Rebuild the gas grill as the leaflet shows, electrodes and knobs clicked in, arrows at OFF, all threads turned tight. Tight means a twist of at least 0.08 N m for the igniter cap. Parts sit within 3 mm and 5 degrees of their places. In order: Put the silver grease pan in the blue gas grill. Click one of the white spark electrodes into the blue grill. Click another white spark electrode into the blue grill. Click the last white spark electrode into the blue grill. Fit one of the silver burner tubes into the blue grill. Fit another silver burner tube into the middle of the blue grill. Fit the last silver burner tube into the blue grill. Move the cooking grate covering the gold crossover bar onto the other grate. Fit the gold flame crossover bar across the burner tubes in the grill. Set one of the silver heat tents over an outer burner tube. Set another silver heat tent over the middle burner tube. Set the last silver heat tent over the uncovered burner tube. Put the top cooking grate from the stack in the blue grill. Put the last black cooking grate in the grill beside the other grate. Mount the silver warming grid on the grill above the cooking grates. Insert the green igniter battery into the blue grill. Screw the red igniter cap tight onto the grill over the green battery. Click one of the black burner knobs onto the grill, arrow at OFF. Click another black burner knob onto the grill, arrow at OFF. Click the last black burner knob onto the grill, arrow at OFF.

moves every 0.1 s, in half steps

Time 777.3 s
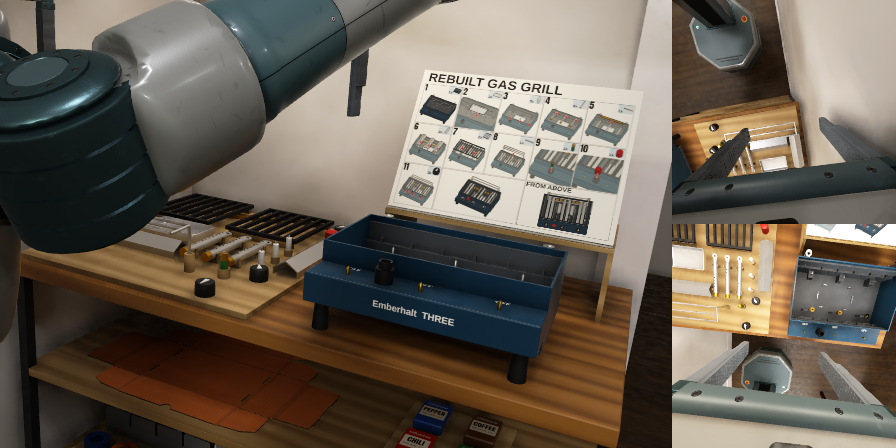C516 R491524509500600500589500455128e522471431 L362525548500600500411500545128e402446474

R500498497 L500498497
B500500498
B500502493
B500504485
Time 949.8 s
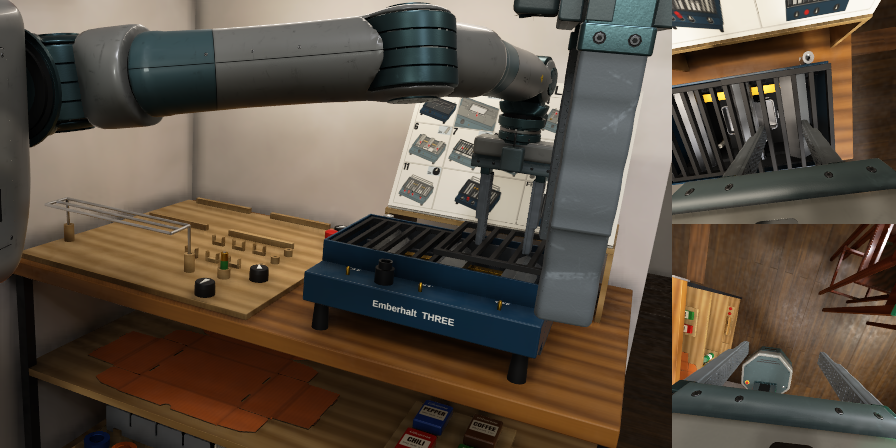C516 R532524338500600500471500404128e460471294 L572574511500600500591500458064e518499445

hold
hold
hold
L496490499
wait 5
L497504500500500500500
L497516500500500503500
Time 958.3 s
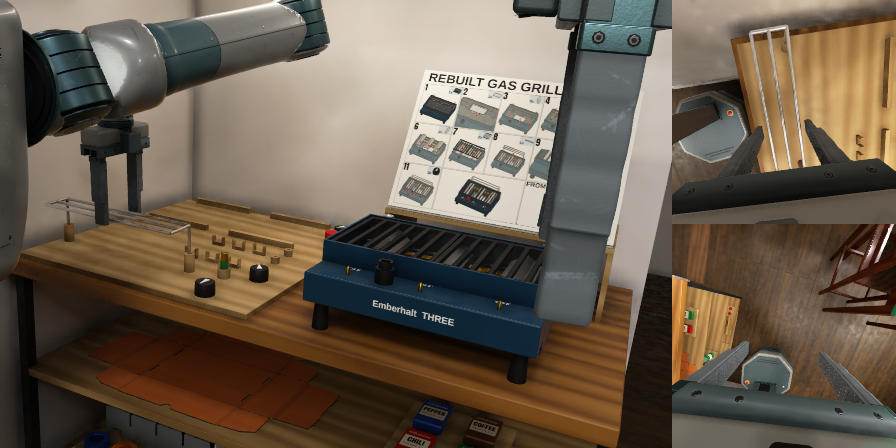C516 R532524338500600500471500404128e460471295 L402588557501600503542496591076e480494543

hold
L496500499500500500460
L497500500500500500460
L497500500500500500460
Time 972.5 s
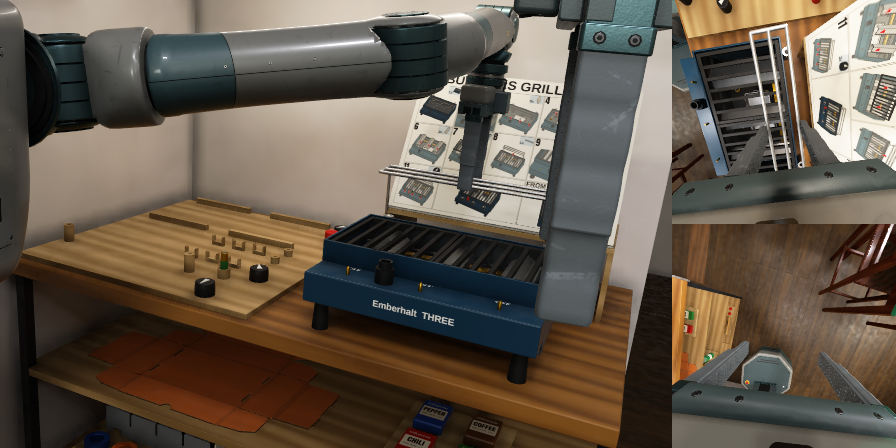C516 R532524338500600500471500404128e460471294 L561556541498600499541502591059e519499469

L503490494492500503500
hold
hold
hold
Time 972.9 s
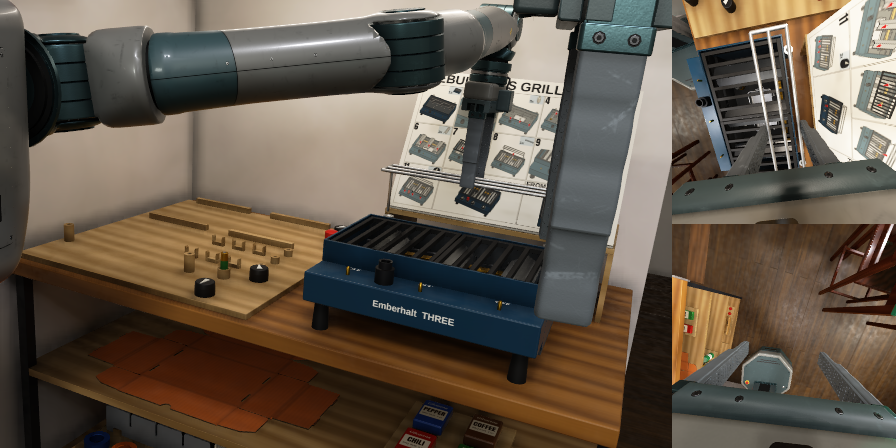C516 R532524338500600500471500404128e460471294 L562555540497600495541506591059e518498473

hold
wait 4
L499498499
L501502499499500501500
L501506499
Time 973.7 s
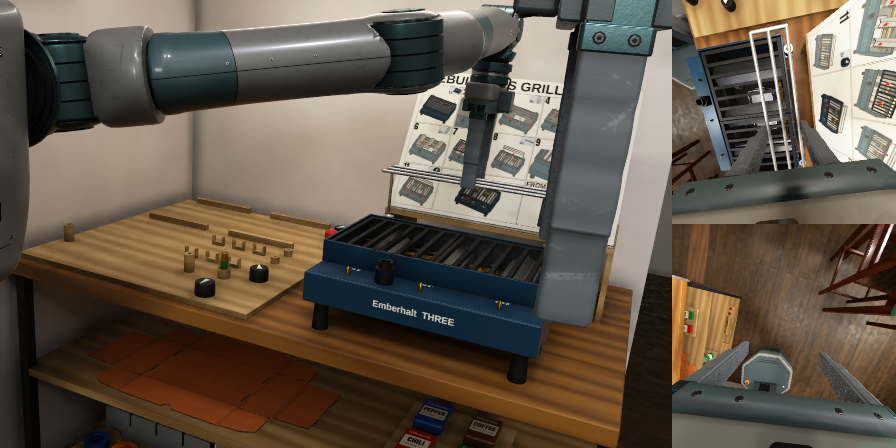C516 R532524338500600500471500404128e460471294 L562556540496600494541507591059e518499473

L500508500
L499510499
L496510499
L496510499
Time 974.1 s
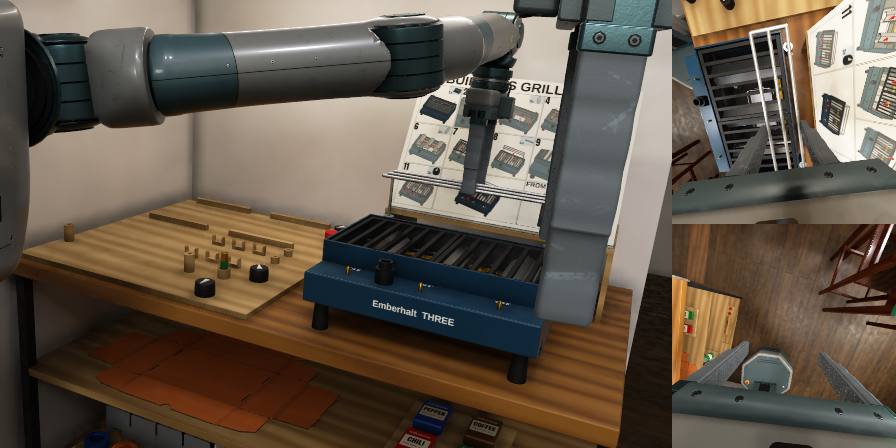C516 R532524338500600500471500404128e460471294 L563558540496600494541507591059e518500474

L496510499
L496510499
L497508497
L499508499
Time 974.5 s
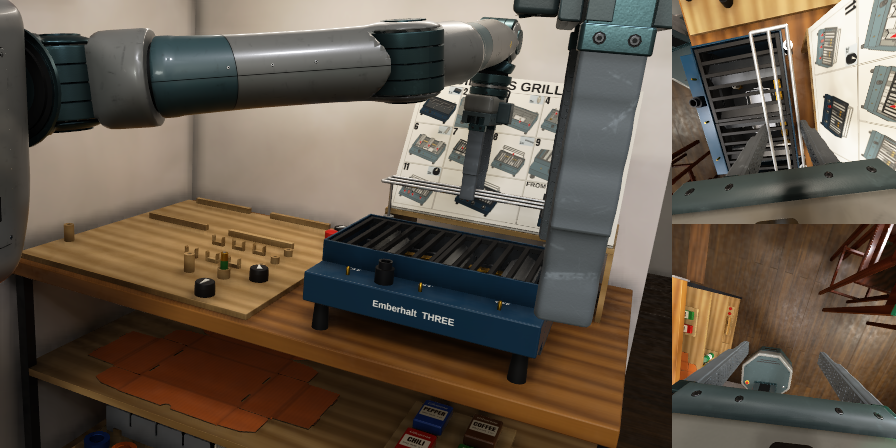C516 R532524338500600500471500404128e460471294 L563561540496600494541507591059e519501473

L499508499
L496510499
L496510499
L496510499
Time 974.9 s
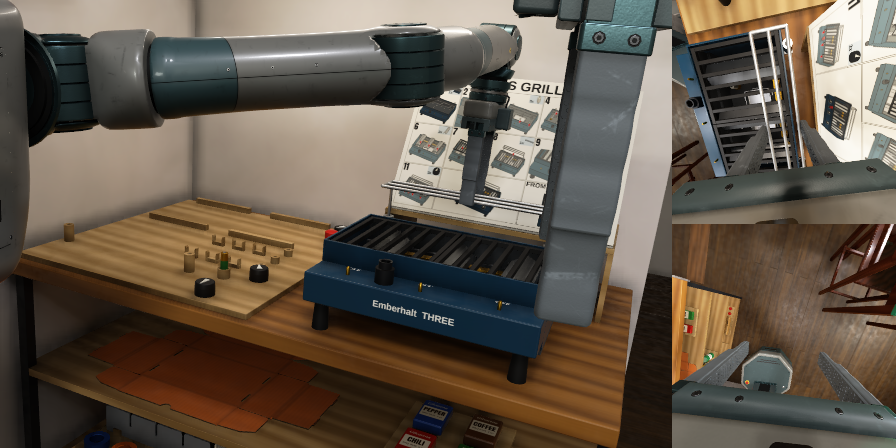C516 R532524338500600500471500404128e460471294 L563563540496600494541507591059e519503473

L497510497
L497510497
L497508497
L497506500
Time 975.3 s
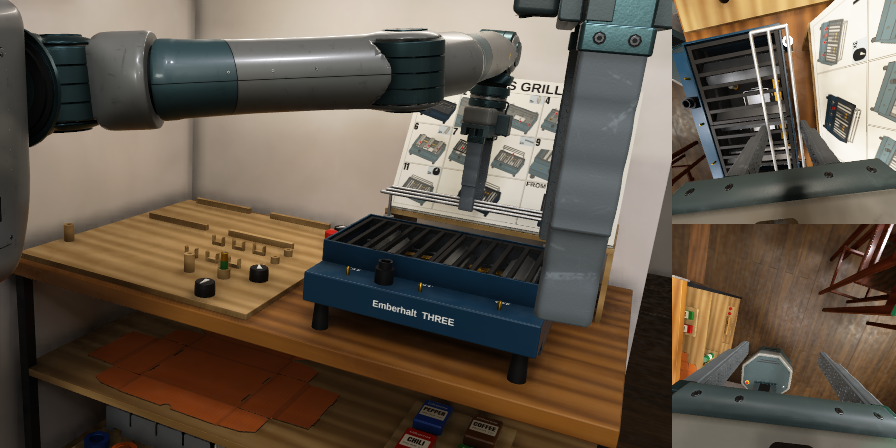C516 R532524338500600500471500404128e460471294 L563566540496600494541507591059e519504473

L497502500
hold
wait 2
L496500499500500500510
L496500499500500500509
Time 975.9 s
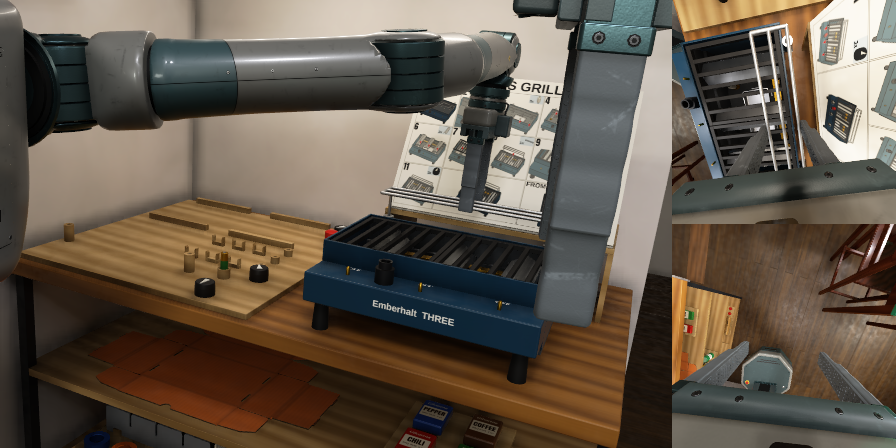C516 R532524338500600500471500404128e460471294 L563566540496600494541507591061e519505473

hold
hold
L497490497
L499480499
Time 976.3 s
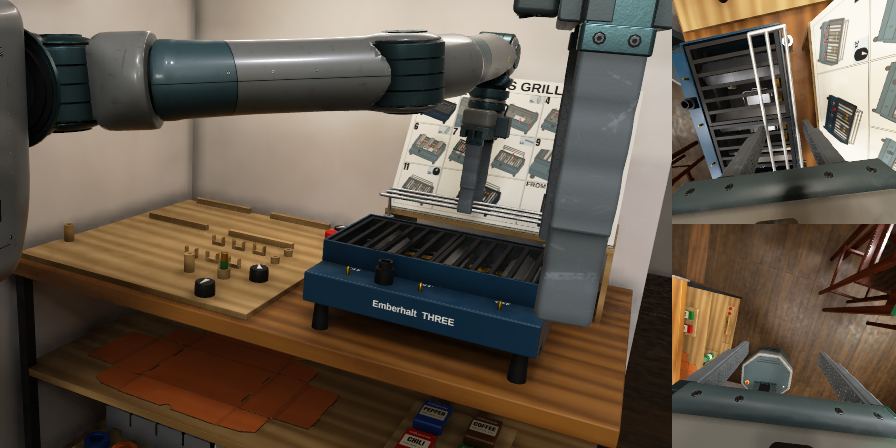C516 R532524338500600500471500404128e460471294 L563566540496600494541507591068e519505473

L493464499
L479450499501498499500
L453446499501494499500
L418460500501490499500
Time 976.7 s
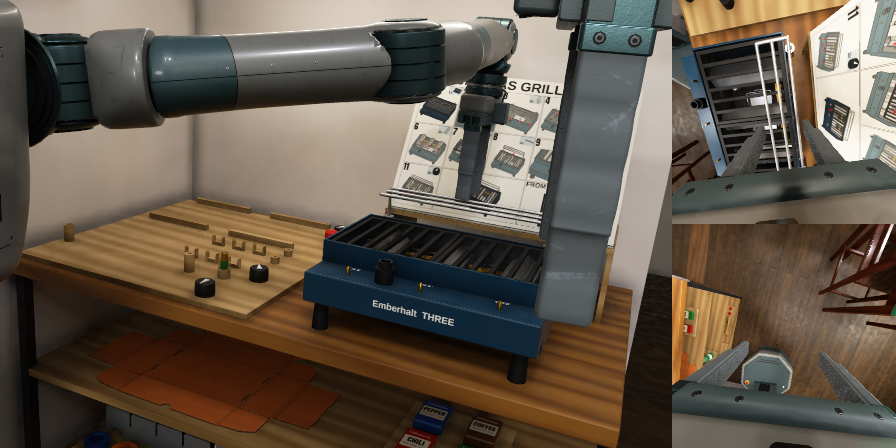C516 R532524338500600500471500404128e460471294 L560559540497600494540506591068e519501471

L388476502501488499500
L371490502501486499500
L364496504501486501500
L363498505501484501500
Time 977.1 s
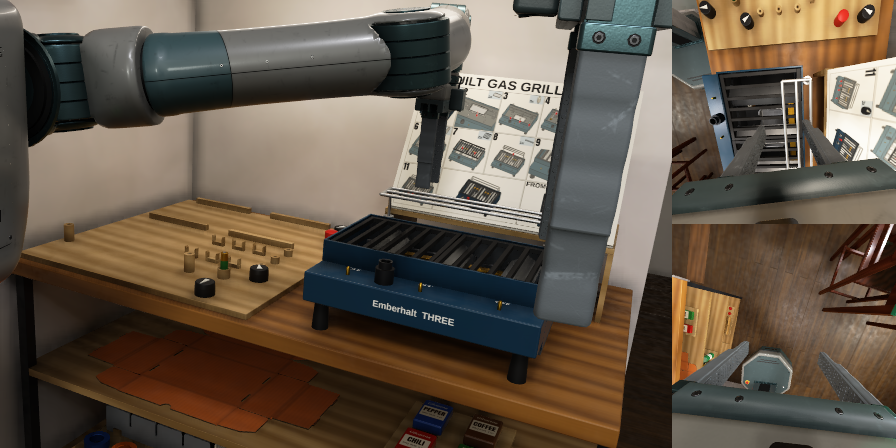C516 R532524338500600500471500404128e460471294 L540557541499600495533505594068e519499463

L363498505501484501500
L364498504501484501500
L363498502503484503460
L361498504503482503500
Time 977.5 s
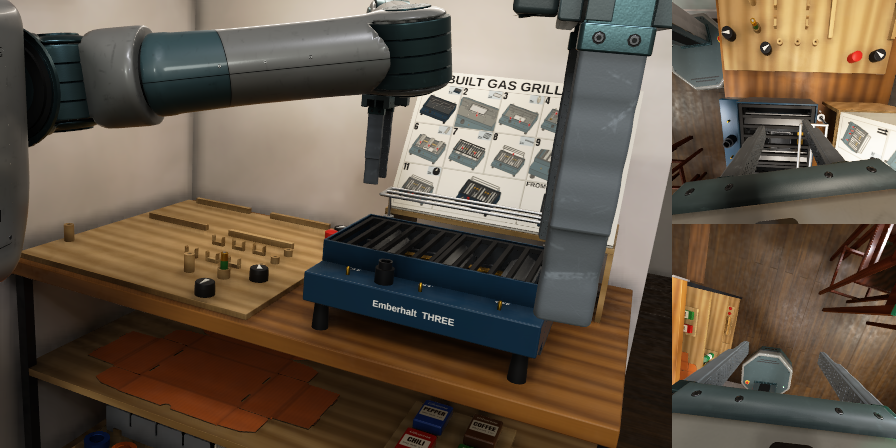C516 R532524338500600500471500404128e460471294 L517557542500600496524504597059e519498461

L361498504501482501500
L363498505501482501500
L363500505501482501500
L363506505503482503500
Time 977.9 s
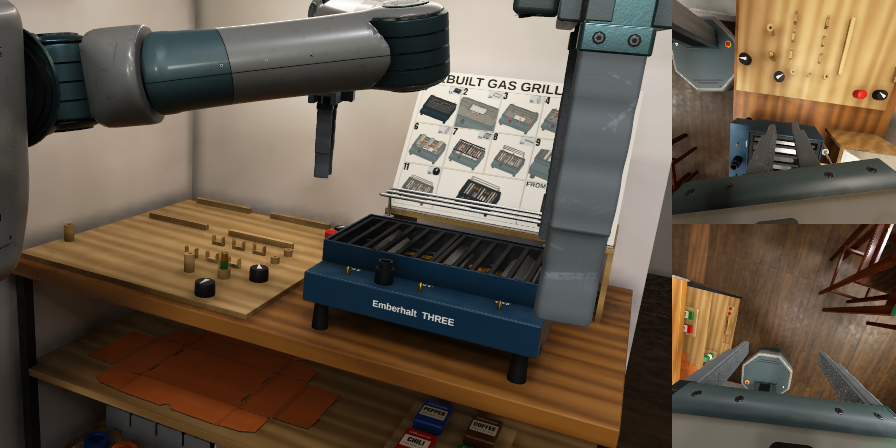C516 R532524338500600500471500404128e460471294 L494557543501600497513503599028e519496465

L363514505501482501500
L366526505501482501500
L371540505501484501500
L384560503503484503500
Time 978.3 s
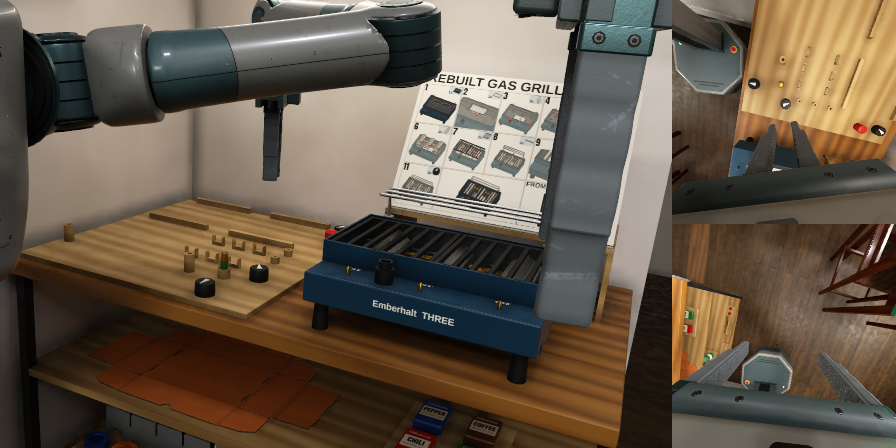C516 R532524338500600500471500404128e460471294 L471561544501600498503502600028e518497477

L398580503503484503500
L422596502501486501500
L445600502501488501500
L466590500501490501500
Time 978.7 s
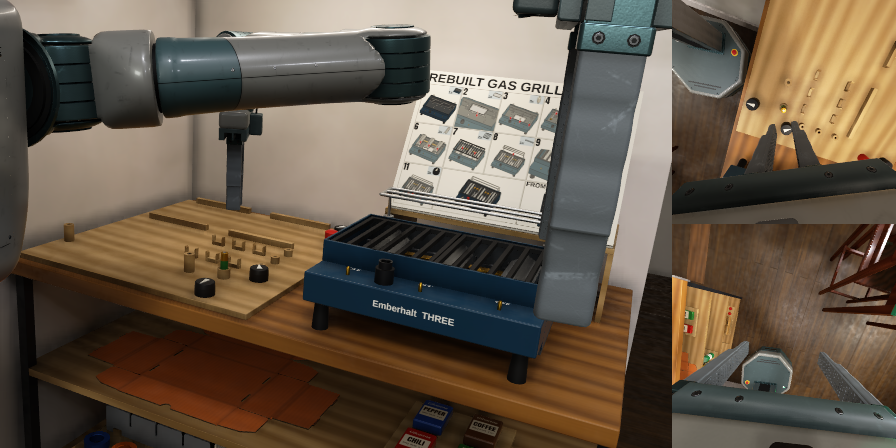C516 R532524338500600500471500404128e460471294 L457577545501600499494501600028e517505488

L482574499501492501500
L492554497
L496534499
L497516500
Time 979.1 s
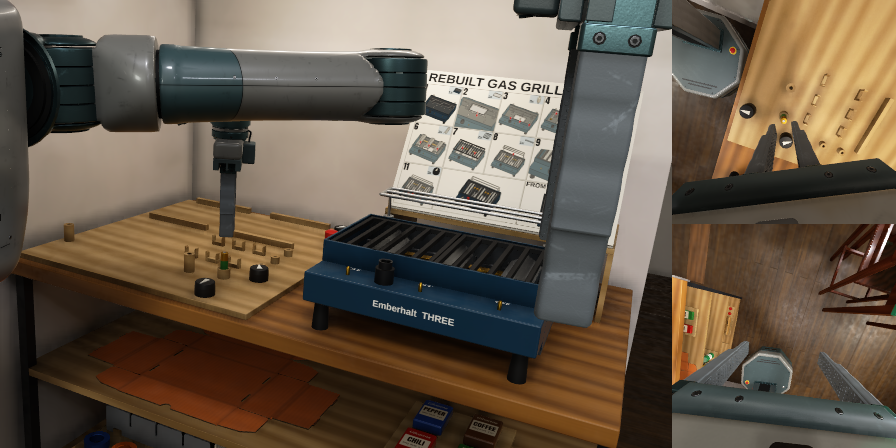C516 R532524338500600500471500404128e460471294 L455588545500600500491500600028e517512490

hold
L499500499
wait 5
L499498499
hold
hold
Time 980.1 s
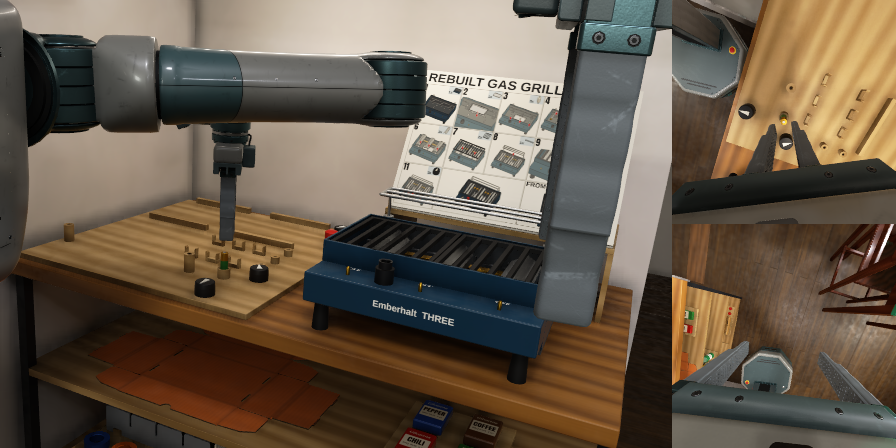C516 R532524338500600500471500404128e460471294 L455589545500600500490500600028e517512490

hold
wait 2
L506486503
L516474507
L535472518
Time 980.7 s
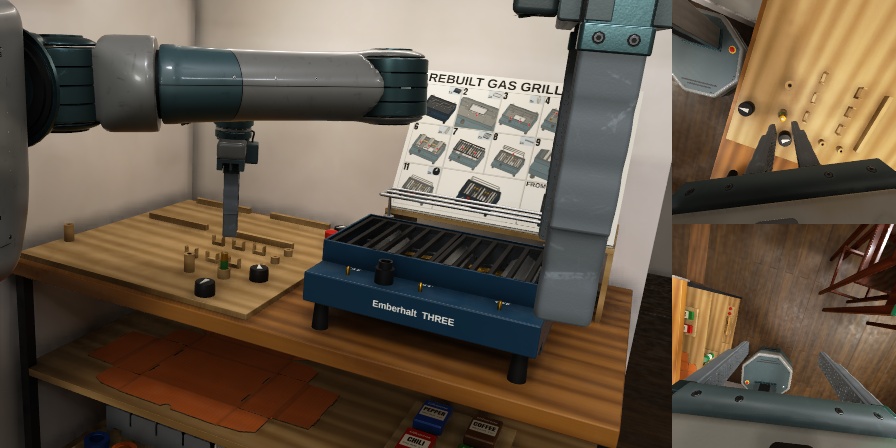C516 R532524338500600500471500404128e460471294 L457587546500600500490500600028e517511489

L552480527
L557494528
L548506525
L528516514
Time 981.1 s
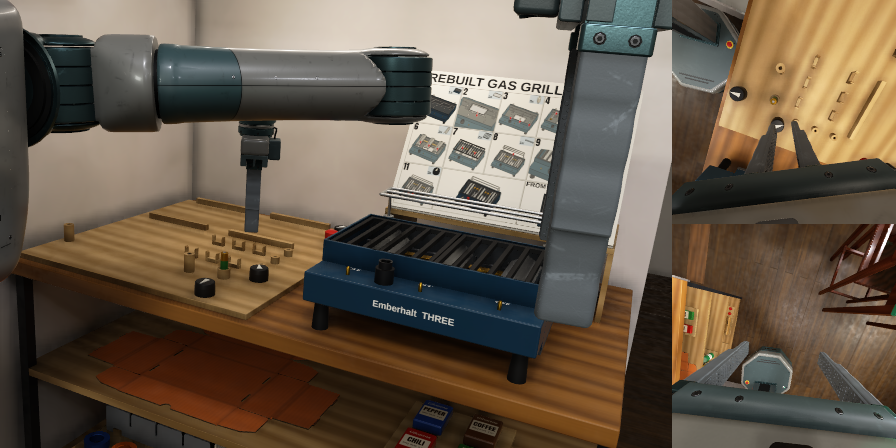C516 R532524338500600500471500404128e460471294 L466586551500600500490500600028e518510485

L513518507
L501512501
hold
hold
hold
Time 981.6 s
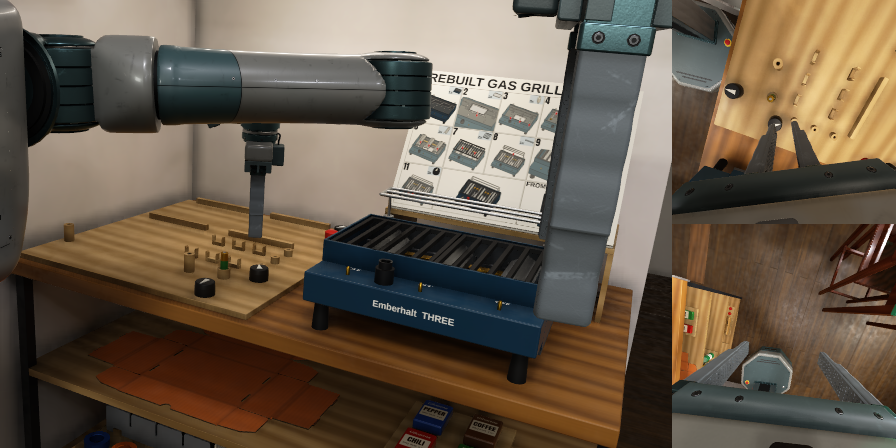C516 R532524338500600500471500404128e460471294 L467589551500600500491500600028e518512485

hold
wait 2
L497496508
L496494518
L494498528
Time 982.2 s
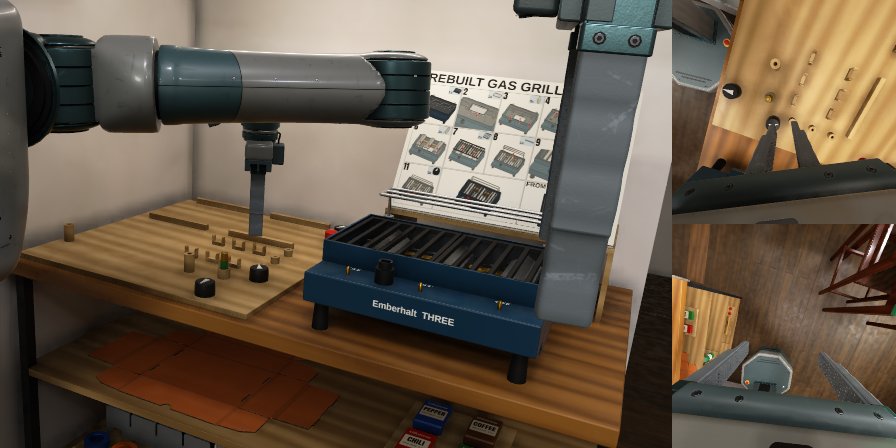C516 R532524338500600500471500404128e460471294 L467588553500600500491500600028e518512486

L494506528501500501500
L496512521
L497516508
L497522503
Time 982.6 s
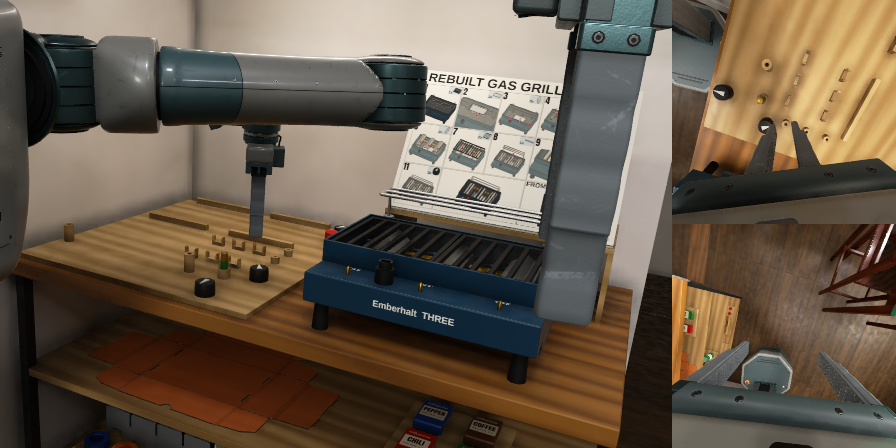C516 R532524338500600500471500404128e460471294 L467591557499600500490500600028e517513489

L497530500
L497534500
L499536499
L499532499
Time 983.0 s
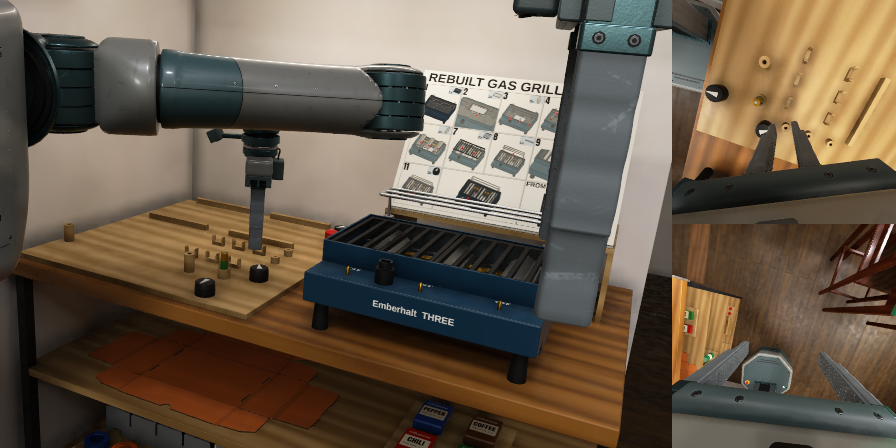C516 R532524338500600500471500404128e460471294 L467597557499600500491500600028e517517490

L499526499
L496514499
hold
hold
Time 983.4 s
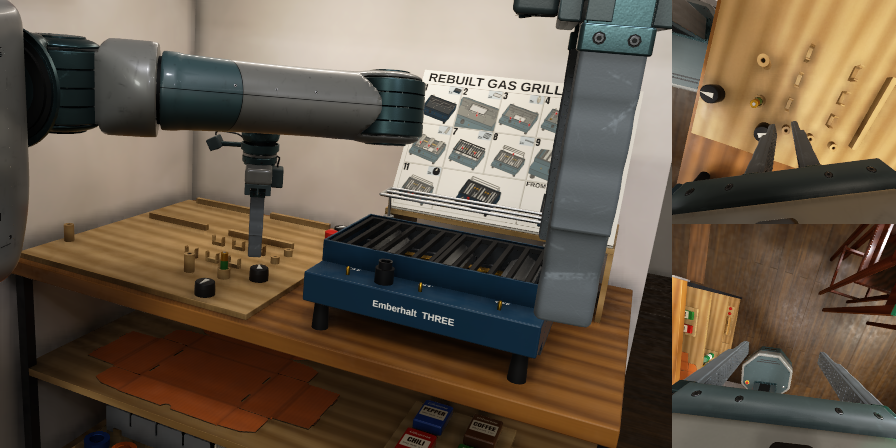C516 R532524338500600500471500404128e460471294 L467600557499600500491500600028e517519490

L499498499501500499472
hold
hold
hold
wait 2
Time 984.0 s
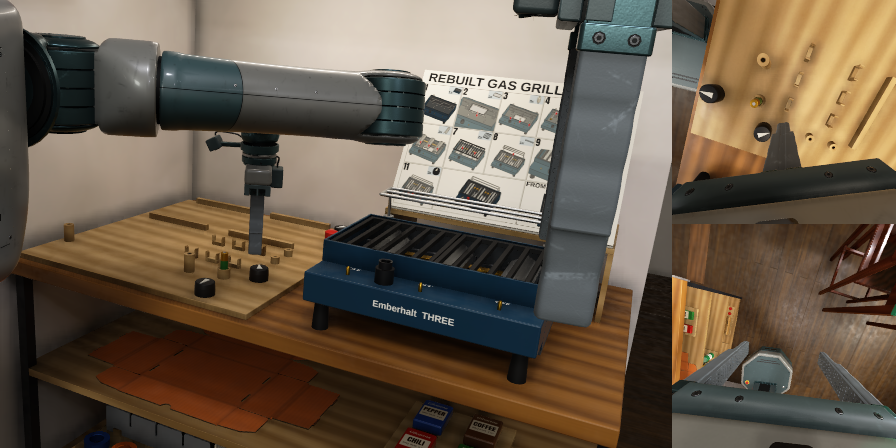C516 R532524338500600500471500404128e460471294 L467600557500600501491499600000e517519490

L497498500500500500528
hold
hold
hold
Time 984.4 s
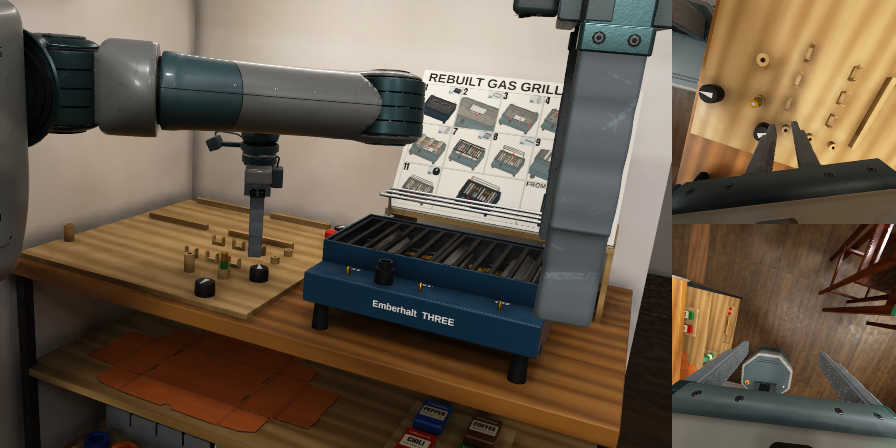C516 R532524338500600500471500404128e460471294 L467600557500600501491499600028e517519490

L499490499
L499478499
L497456497
L493434496
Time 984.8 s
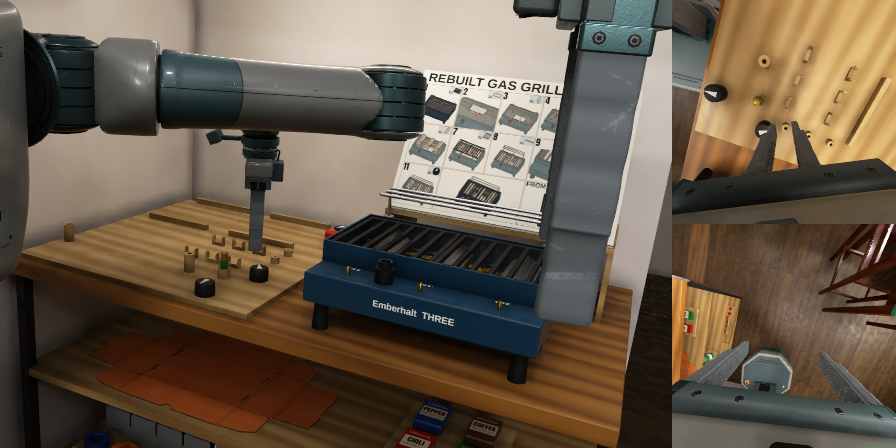C516 R532524338500600500471500404128e460471294 L467595557500600501491499600028e517517490

L477426480499500499500
L453434456
L435456441
L433480440
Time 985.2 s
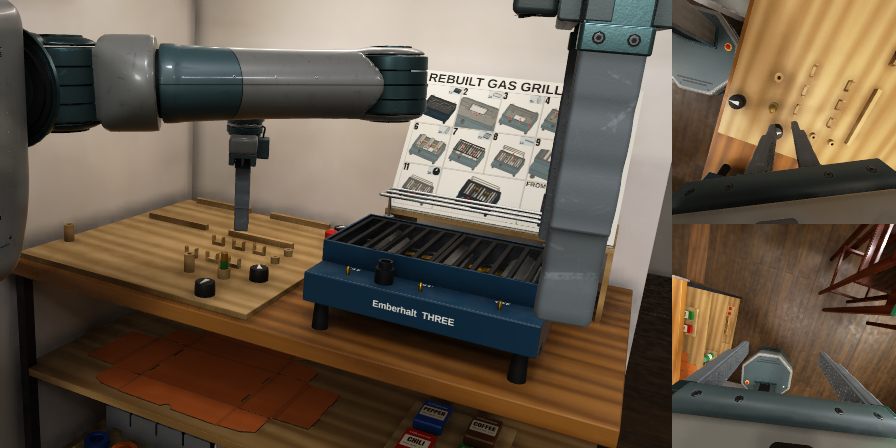C516 R532524338500600500471500404128e460471294 L459585550501600500491500600028e517510489

L449502452
L469518472
L484520487
L493514496
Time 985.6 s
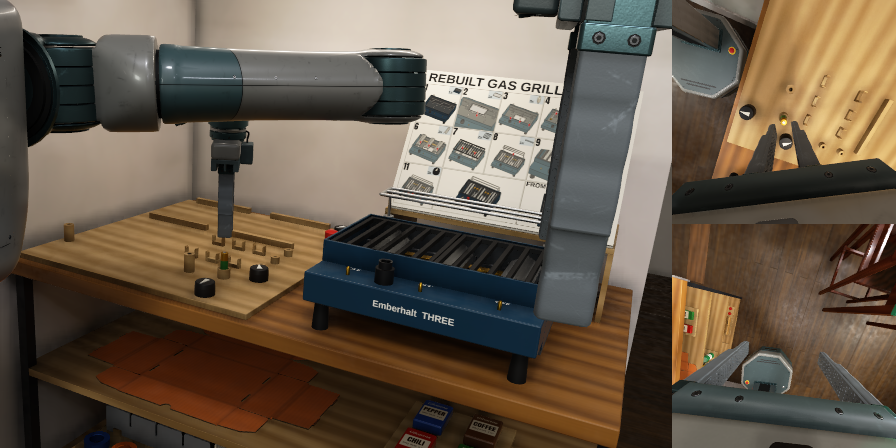C516 R532524338500600500471500404128e460471294 L454588545500600500491500600028e517511490

hold
hold
hold
hold
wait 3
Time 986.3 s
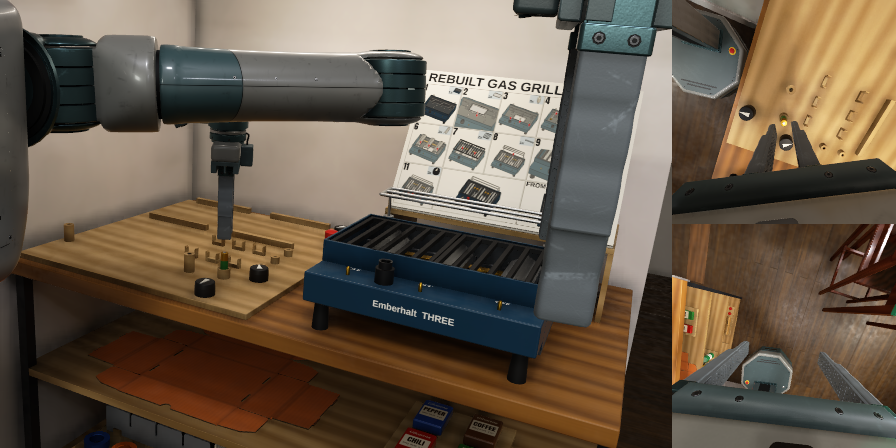C516 R532524338500600500471500404128e460471294 L454589545500600500491500600028e517512490

L500514497
L500530497
L500544497
L499546499
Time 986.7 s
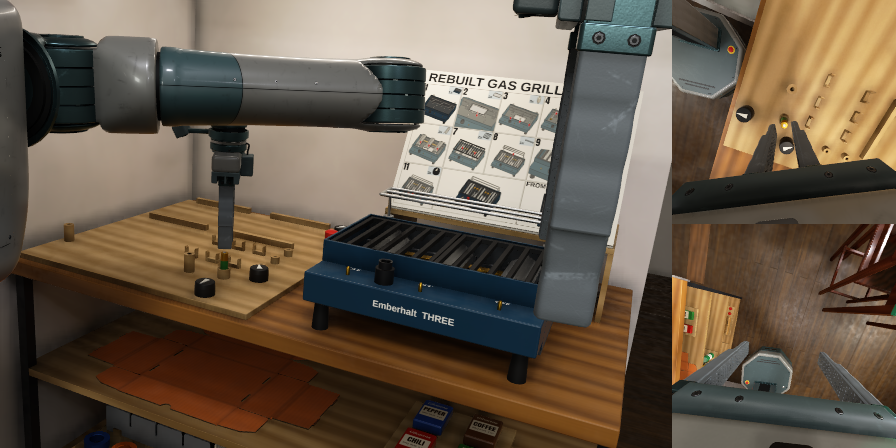C516 R532524338500600500471500404128e460471294 L454594545500600500491500600028e517514490

L497542497
L497532497500500500500
L496518499
L497506500
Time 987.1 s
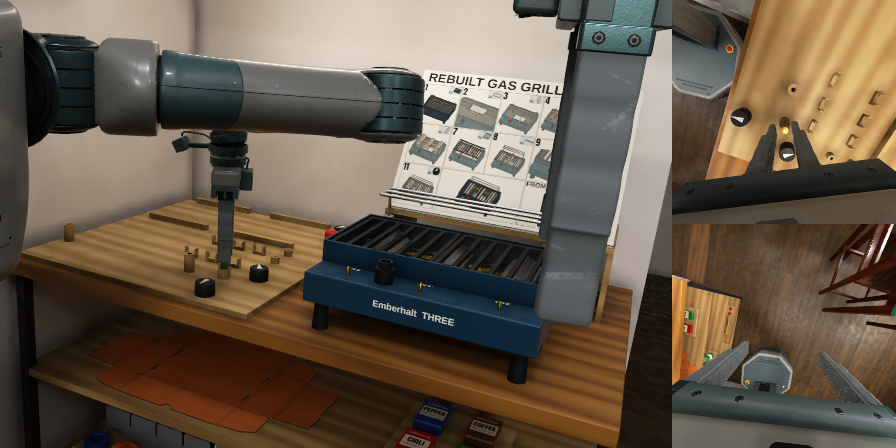C516 R532524338500600500471500404128e460471294 L454600545500600500491500600028e517518491

hold
L499498499500500500472
hold
hold
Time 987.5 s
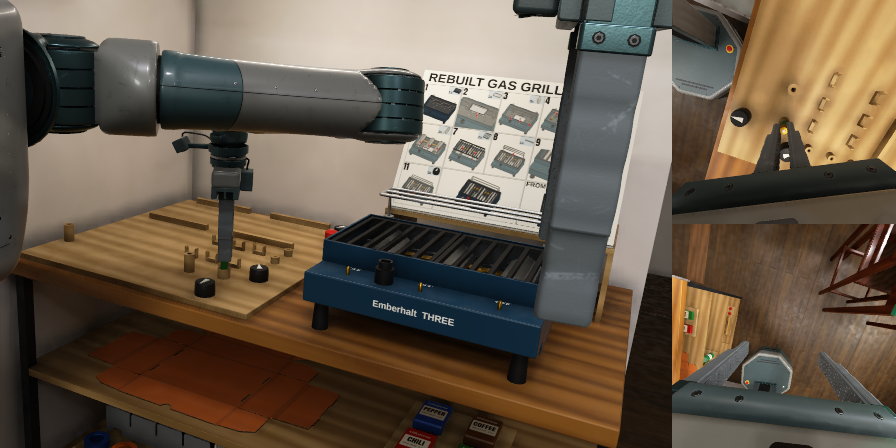C516 R532524338500600500471500404128e460471294 L454600545500600500491500600013e517518491

hold
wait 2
L497486500
L499470499
L499446499
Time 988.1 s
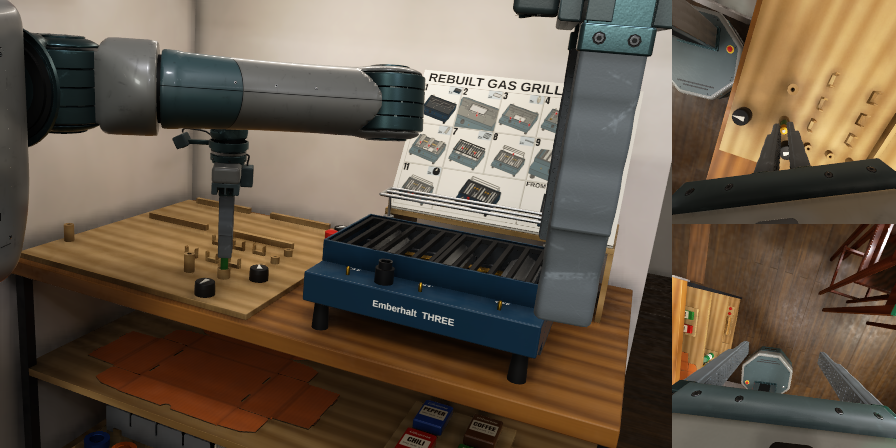C516 R532524338500600500471500404128e460471294 L454597545500600500491500600013e517517490

L500424497
L510402490
L521386482
L539386469
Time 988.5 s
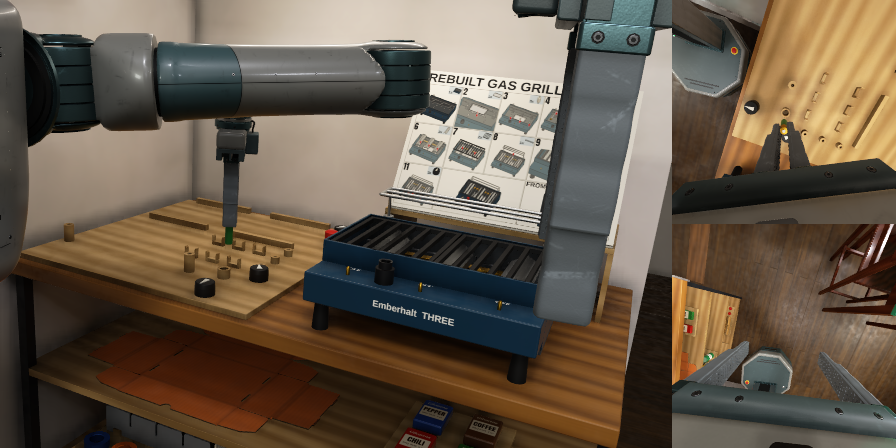C516 R532524338500600500471500404128e460471294 L457580543500600500491500600013e517508487

L558394456
L576412443
L589430436
L599450429
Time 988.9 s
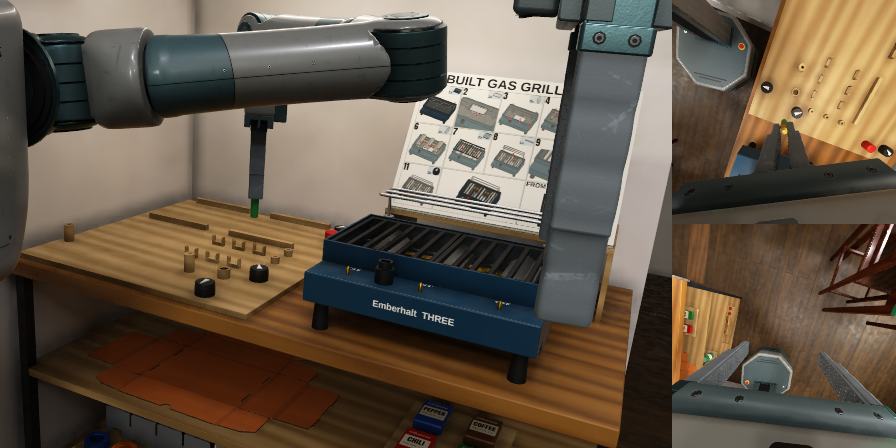C516 R532524338500600500471500404128e460471294 L470566534499600500491500600013e519500468

L603466425
L606480422
L607490423
L607496423e480518376
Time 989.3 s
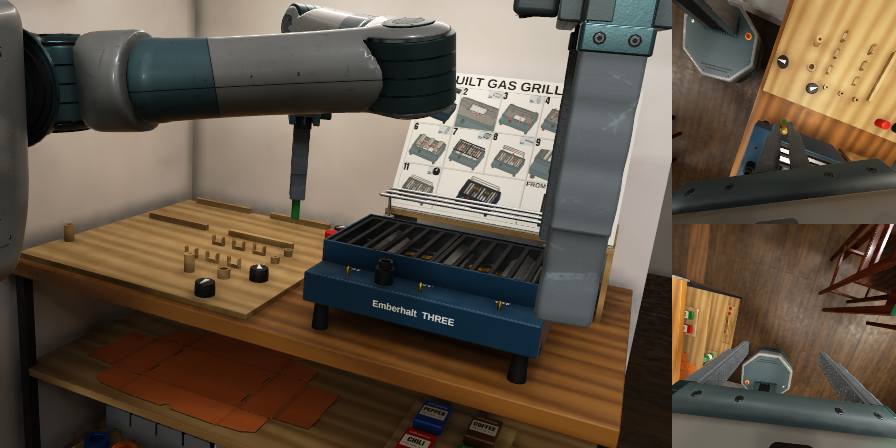C516 R532524338500600500471500404128e460471295 L489562520499600500490499600013e518502444

L608496422e475520386
L608498422e471516393
L606498422e470518403
L603498425e471518421
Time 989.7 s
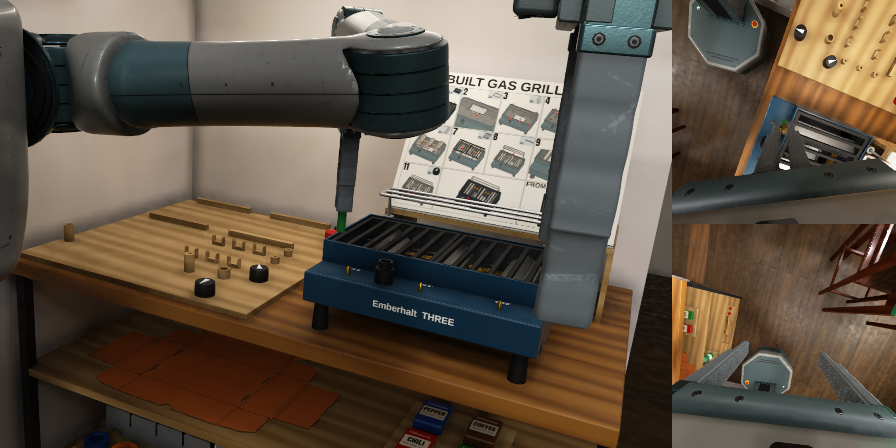C516 R532525338500600500471500404128e460471294 L508562507499600500490500600013e513505425

L599498429
L585502440
L568508452
L539516472
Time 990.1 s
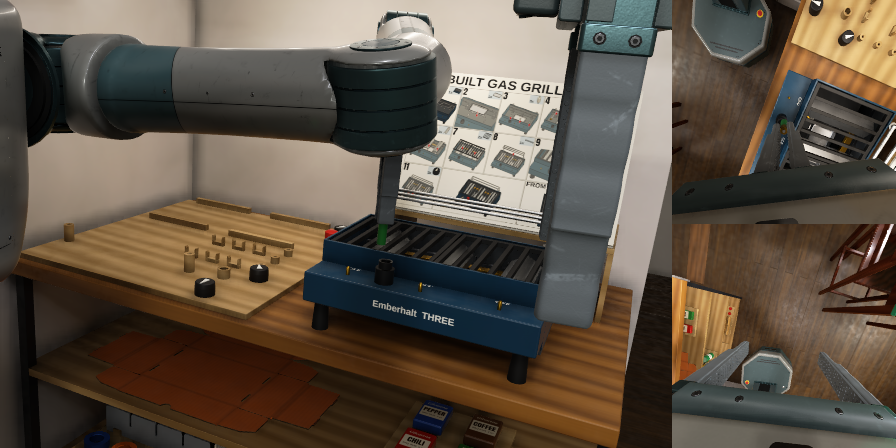C516 R532524338500600500471500404128e460471294 L522563497499600500491499600013e509508415

L518520487
L503516497
L499508499499500499500
L497502500
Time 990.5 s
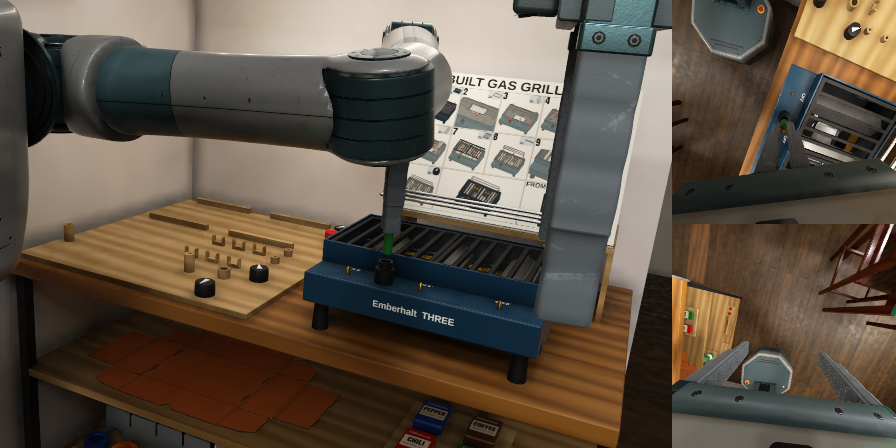C516 R532524338500600500471500404128e460471294 L524566495500600500490500600013e509511413

hold
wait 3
L497498503
hold
hold
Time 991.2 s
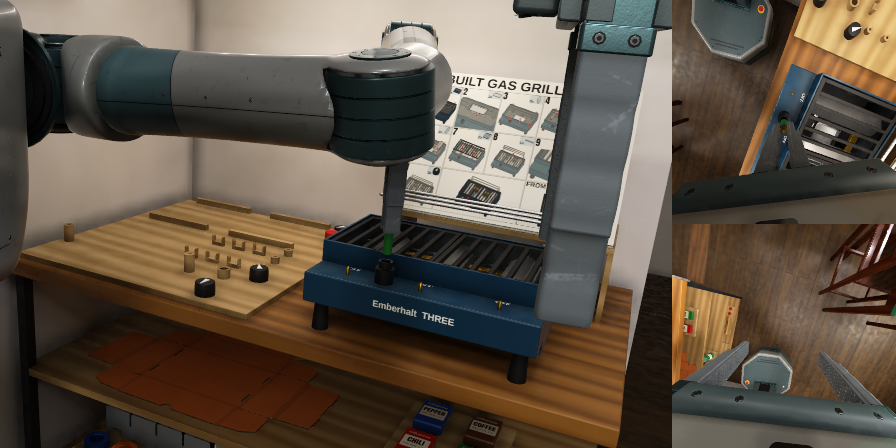C516 R532524338500600500471500404128e460471294 L524566496500600500490500600013e509511414

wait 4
L499500499
L499504499501500499500
L499508499
L497512500
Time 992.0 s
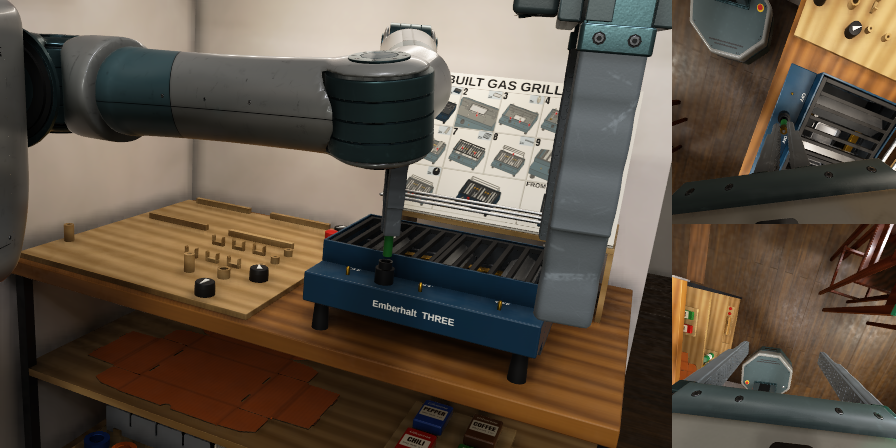C516 R532524338500600500471500404128e460471294 L524567496500600500490500600013e509511413

L497512500
L499512501
L500512500
L499512499
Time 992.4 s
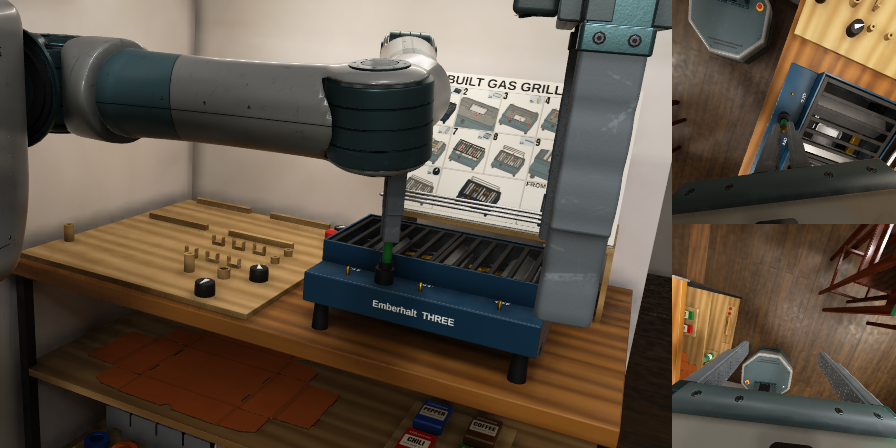C516 R532524338500600500471500404128e460471294 L524570496500600500490500600013e509513413

L497512500
L497512500
L499512501
L499512501
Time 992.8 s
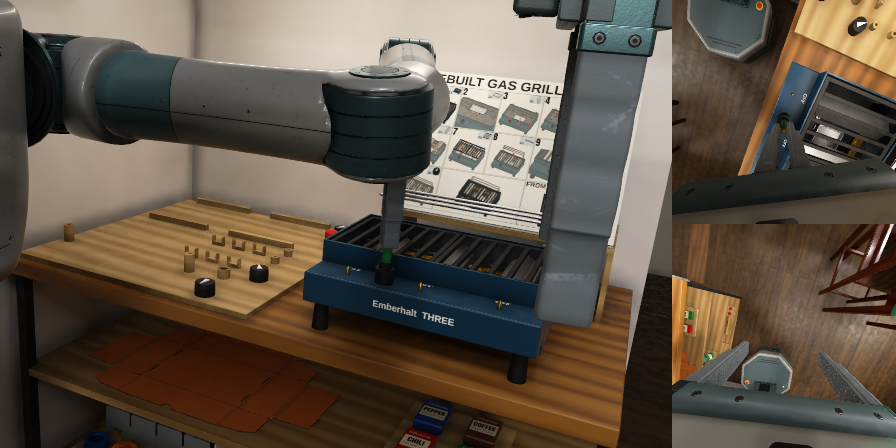C516 R532524338500600500471500404128e460471294 L524572496500600500490500600013e509515413

L500512500
L499512499
L499512499
L499512499
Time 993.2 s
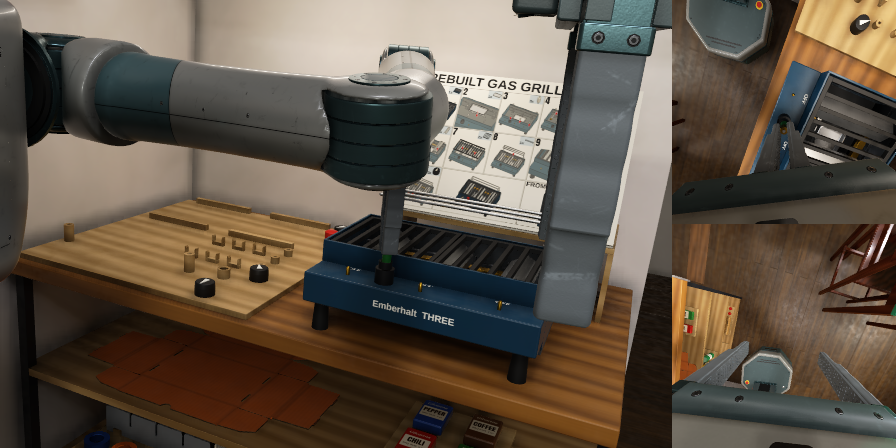C516 R532524338500600500471500404128e460471294 L524574496500600500490500600013e509516413

L499512501
L499512501
L499512501
L500512500
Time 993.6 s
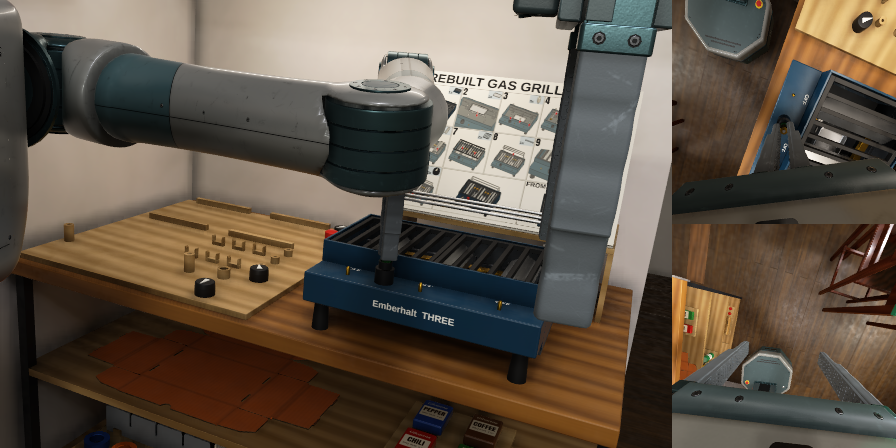C516 R532524338500600500471500404128e460471294 L524577496500600500490500600013e509518413

L499508499
L499504499
hold
hold
L500500500499500499510
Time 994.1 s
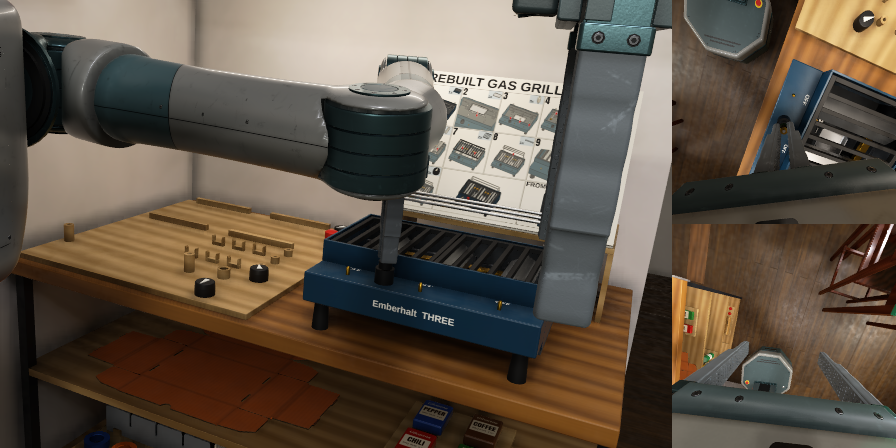C516 R532524338500600500471500404128e460471294 L524578496500600501490499600013e508519413

L500500500499500499507
hold
L497498500500500500500
L496492501
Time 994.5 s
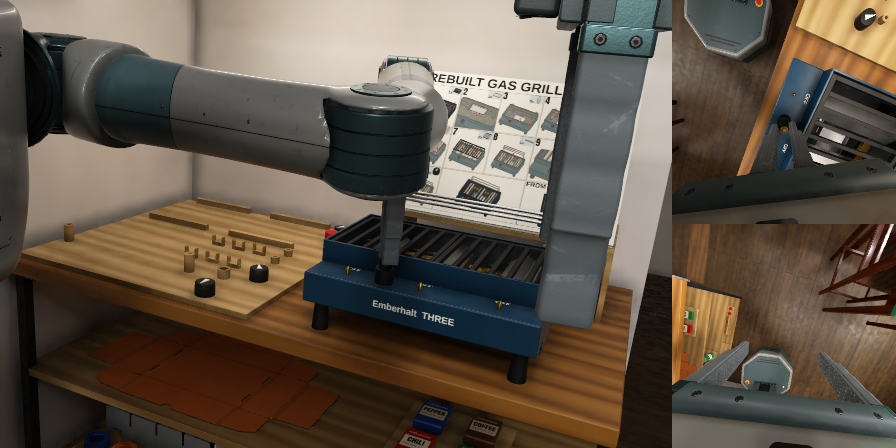C516 R532524338500600500471500404128e460471294 L524578496501600500490500600020e509519413

L496480501
L494468509
L493460524500498500500
L488464552
